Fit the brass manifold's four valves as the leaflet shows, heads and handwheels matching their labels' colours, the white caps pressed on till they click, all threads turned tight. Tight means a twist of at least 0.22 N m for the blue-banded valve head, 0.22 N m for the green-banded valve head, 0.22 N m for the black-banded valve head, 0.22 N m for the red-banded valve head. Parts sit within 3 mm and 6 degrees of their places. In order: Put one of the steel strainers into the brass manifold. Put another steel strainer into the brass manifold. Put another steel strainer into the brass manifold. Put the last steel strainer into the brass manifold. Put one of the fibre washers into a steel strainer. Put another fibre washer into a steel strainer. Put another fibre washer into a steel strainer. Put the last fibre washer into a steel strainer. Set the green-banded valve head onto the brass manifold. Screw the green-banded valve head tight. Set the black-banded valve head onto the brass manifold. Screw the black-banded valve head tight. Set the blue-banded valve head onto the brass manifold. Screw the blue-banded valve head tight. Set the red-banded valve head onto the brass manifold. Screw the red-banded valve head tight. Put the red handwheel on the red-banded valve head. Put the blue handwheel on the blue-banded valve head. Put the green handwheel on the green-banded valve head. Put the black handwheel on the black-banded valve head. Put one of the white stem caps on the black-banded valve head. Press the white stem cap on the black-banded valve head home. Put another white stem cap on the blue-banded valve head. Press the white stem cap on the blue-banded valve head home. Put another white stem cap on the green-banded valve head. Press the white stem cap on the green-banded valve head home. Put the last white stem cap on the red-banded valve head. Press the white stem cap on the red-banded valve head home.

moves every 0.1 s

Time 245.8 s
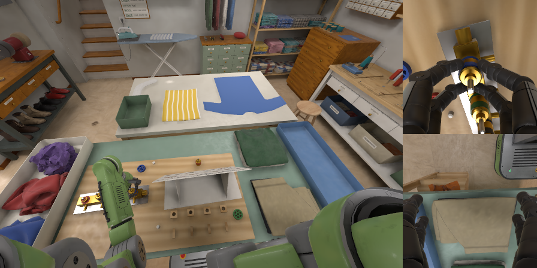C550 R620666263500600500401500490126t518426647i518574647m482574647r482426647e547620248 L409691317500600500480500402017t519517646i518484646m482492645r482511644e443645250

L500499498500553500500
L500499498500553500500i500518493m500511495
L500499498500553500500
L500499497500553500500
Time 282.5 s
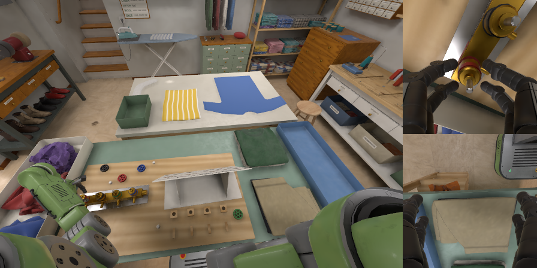C550 R621666263500600500401500490126t518426647i518574647m482574647r482426647e547620249 L350690308501600499567499426033t519524647i518475646m482476646r482525646e412635264

L500499499500441501500
L501499499501446500500
L501499499501466500500
L501499499500488500500
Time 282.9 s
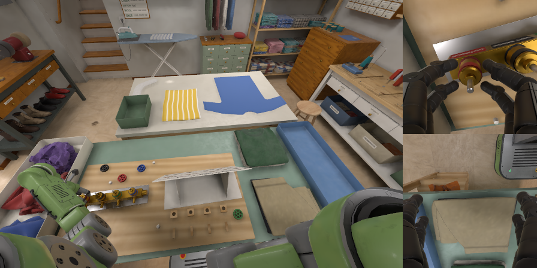C550 R621666263500600500401500490126t518426647i518574647m482574647r482426647e547620249 L350690308500600500599500490033t519524647i518475646m482476646r482525646e413635264

hold
hold
Lt500497500i500502500m500502500r500498500
Lt500495500i500504500m500504500r500495500
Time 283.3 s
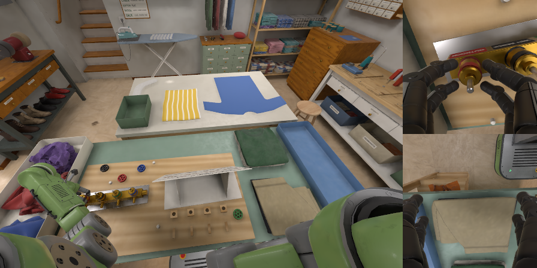C550 R621666263500600500401500490126t518426647i518574647m482574647r482426647e547620249 L350690308500600500600500491031t519523647i518476646m482476646r482524646e413635264

hold
L501499499500501500500t500495500i500504500m500504500r500495500
Lt500495500i500504500m500504500r500495500
Lt500495500i500504500r500495500
